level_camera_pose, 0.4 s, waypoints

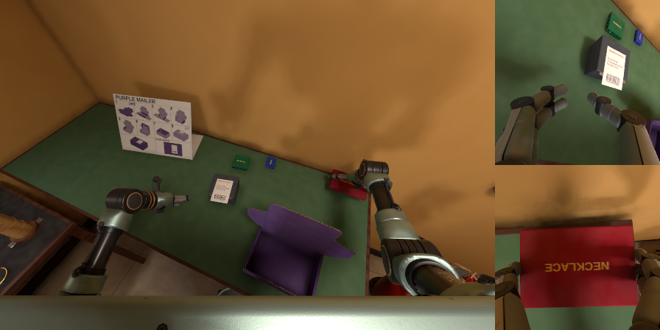R 475 756 461, 15 93 35, 92 0 -40, 126, tips 0 -88 137, 12 85 139, -12 86 138. L -258 675 334, 34 84 42, 93 -37 -1, 29, tips 0 23 145, 12 -23 146, -12 -22 146. Base. Head 0 53. Camera 817, 0 80 60, 100 0 0
R619689365515593535592500460126t500500500i500500500m500500500 L435669334534584542593463499029t500500500i500500500m500500500 B500500500 E500500

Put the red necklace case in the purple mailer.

R619686365515593534592500460126t500525510i500485506m500478509 Lt500499500
